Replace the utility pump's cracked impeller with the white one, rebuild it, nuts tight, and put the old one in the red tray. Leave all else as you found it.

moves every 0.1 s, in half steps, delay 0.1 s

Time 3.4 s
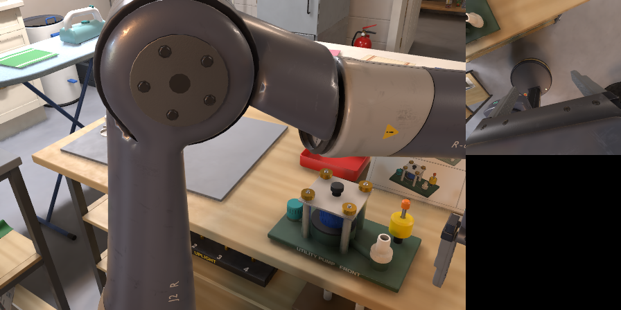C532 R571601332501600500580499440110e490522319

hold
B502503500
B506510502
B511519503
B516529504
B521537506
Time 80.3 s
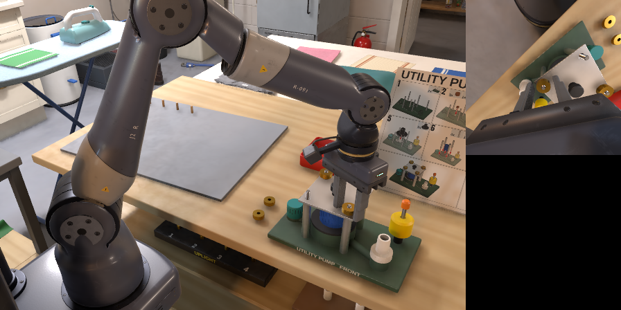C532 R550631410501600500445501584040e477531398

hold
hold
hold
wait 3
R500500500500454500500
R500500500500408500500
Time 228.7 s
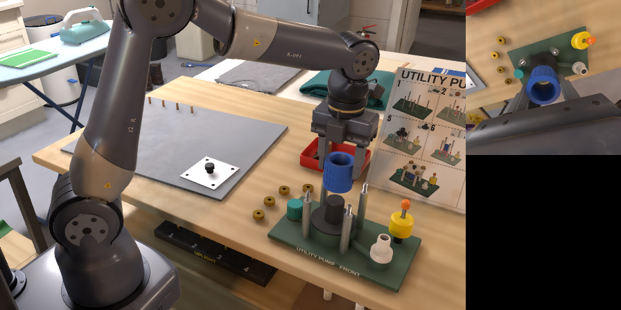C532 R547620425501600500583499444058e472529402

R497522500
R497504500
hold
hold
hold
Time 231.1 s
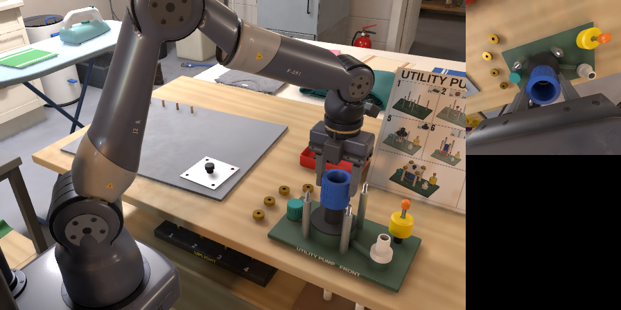C532 R547629425501600500583499444058e475530403

R499532499
R499534499
R497528500
R497520500
R499516499
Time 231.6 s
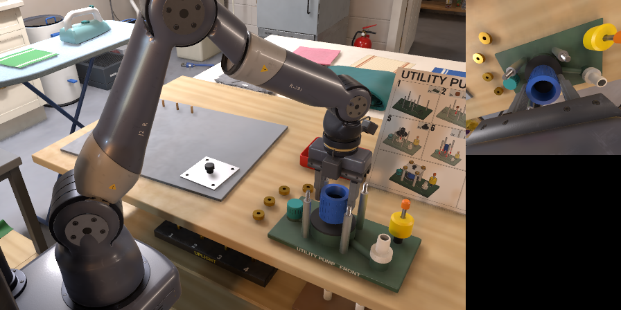C532 R547638425501600500583499444058e479532404

R497512497
hold
R497502500
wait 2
R497504500500500500518
hold
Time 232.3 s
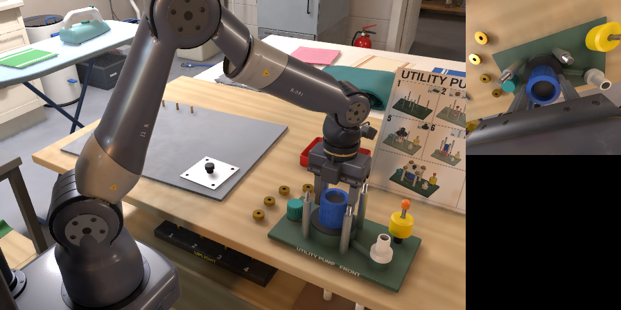C532 R547640425501600500583499444058e480533405

hold
R499500499
hold
hold
R500484500
R500460500
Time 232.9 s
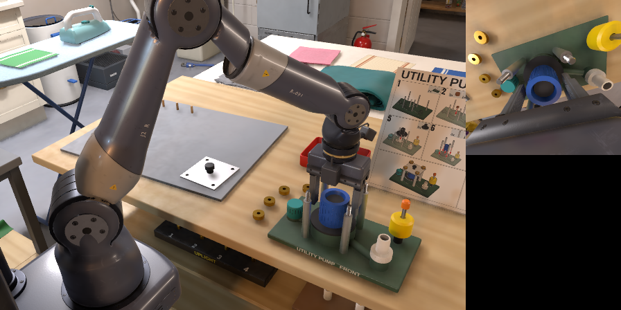C532 R547641425501600500583499444076e481534405

R500436500
R499422499
R493428505
R482444513
R466468531500500500470
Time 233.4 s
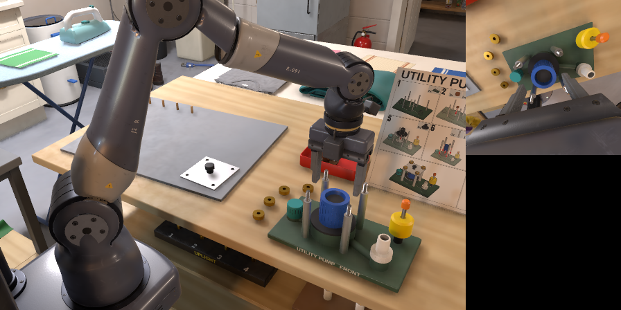C532 R546625425501600500583499444076e474529403

R444488549
R428502564
R419510570
R415516574
R414518576
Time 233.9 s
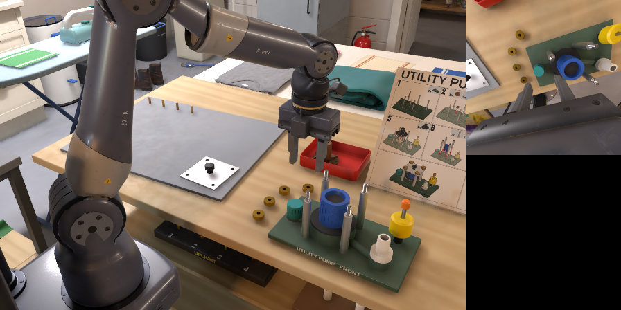C532 R531622439501600499583499444046e463525405

R417520576
R420524573
R417526573
R420524573
R418526574
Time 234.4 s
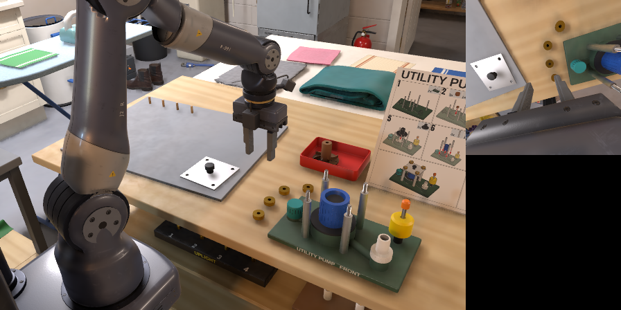C532 R508628459501600499583499444046e456524411

R417526576
R417528573
R420530573
R432534562
R448542547
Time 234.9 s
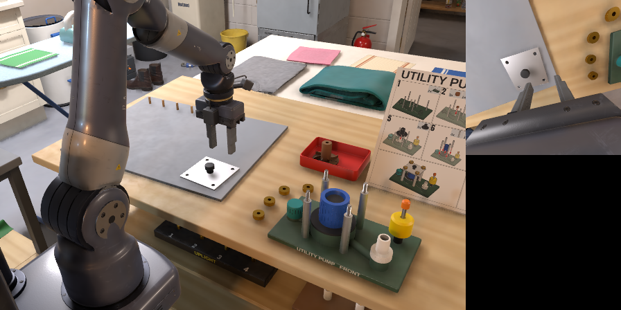C532 R486636479501600500583499444046e452526421

R470544527
R488540510
R497528503
hold
hold
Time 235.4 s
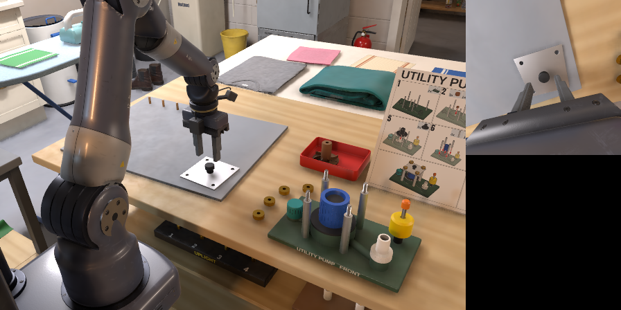C532 R478646486501600500583499444046e452530430

R500500497
R500500497
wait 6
R501500499
hold
hold
R500498497
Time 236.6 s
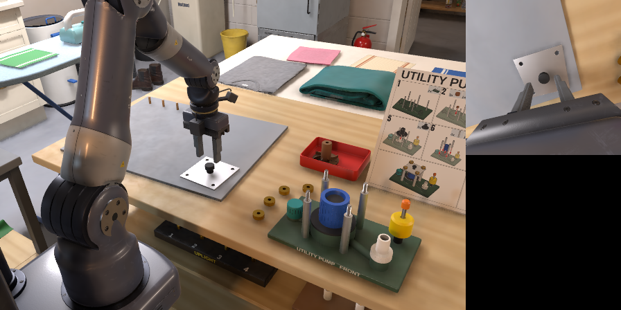C532 R478647486501600500583500444046e452530430

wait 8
R501516499
R503532497
R503536497
R501530499
R500526500
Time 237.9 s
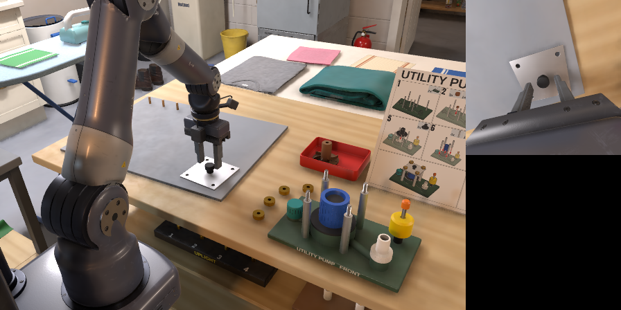C532 R478652486501600500583499444046e454532433

R500518500
R500510497
hold
hold
R500498500500500500460
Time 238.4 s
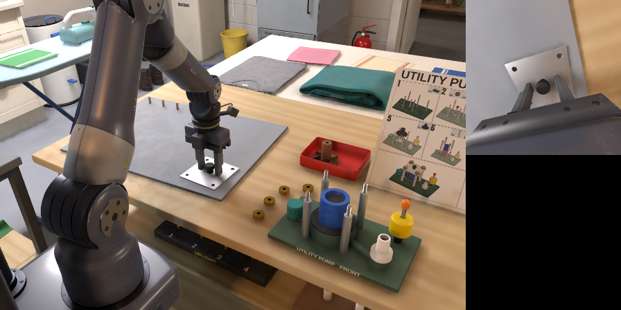C532 R478657486501600500583499444046e455534436

R500498500500500500460
R500498500500500500460
R500498497501500499464
R500500497
hold
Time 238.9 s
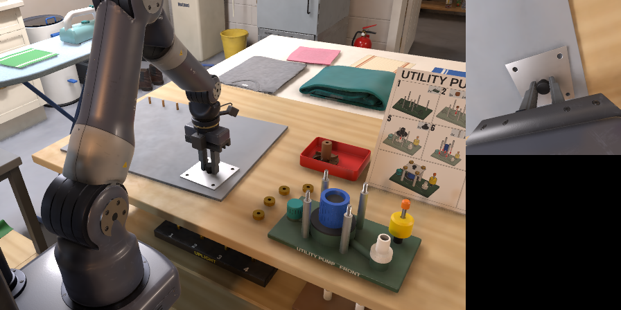C532 R478657486501600500583499444025e455534436

hold
hold
R501484499
R504464496
R519448482
R535436467
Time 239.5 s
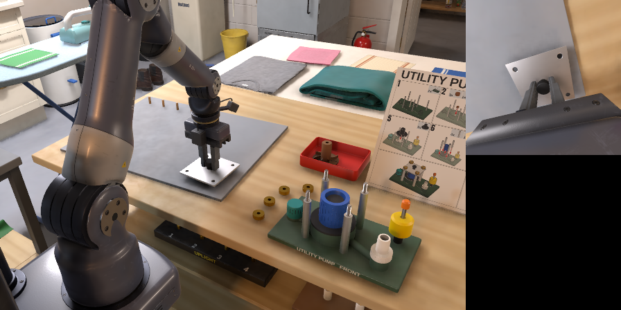C532 R479652486501600500583499444025e454533434

R556436448
R570440436
R576446432499500501500
R578446430
R578448430
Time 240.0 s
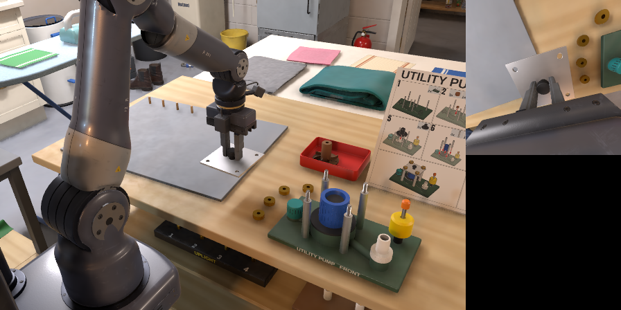C532 R496636470500600500583500444025e455526419

R578448430
R578448430
R580450427
R582458426
R583466424
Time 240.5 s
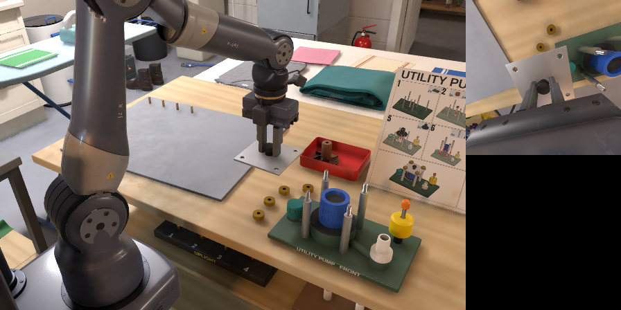C532 R518622451500600500583500444025e457524408

R585472426
R586474424
R580480427
R574488432
R560502447
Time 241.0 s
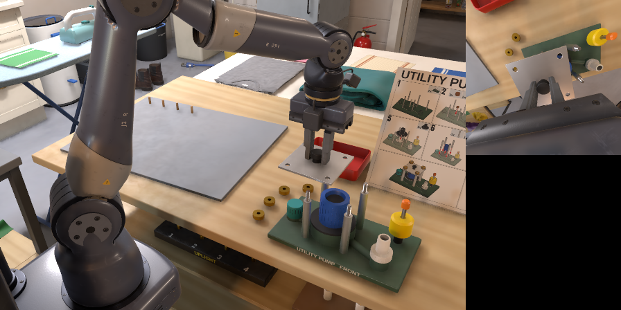C532 R540616431501600500583500444025e465526404

R540516466
R519528482
R505532494
R500520500
hold
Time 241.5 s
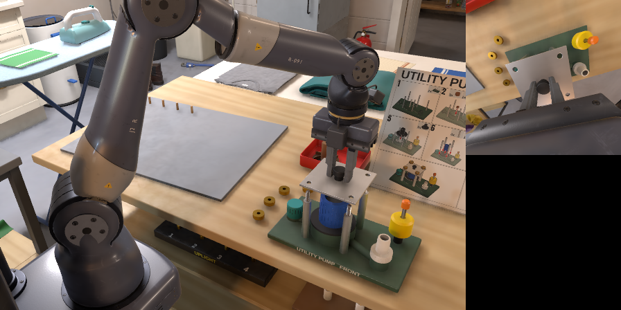C532 R548622425501600500583499444025e473529403

hold
hold
R499498499
hold
hold
hold
hold
hold
hold
R497498500
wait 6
R500506500
